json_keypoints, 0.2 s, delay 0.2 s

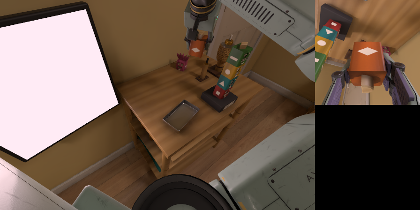R 735 102 277, 50 -1 -87, 3 100 1, 49. Base. Camera 227 32 504, 60 27 -75, 42 -91 0
{"arm": {"points": [675.2, 103.3, 381.1, 734.2, 67.6, 276.9, 736.3, 136.8, 277.4]}, "base": [0.0, 0.0, 0.000]}

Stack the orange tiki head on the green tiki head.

{"arm": {"points": [705.1, 51.1, 437.8, 746.1, -2.5, 334.2, 772.6, 51.0, 334.2]}}
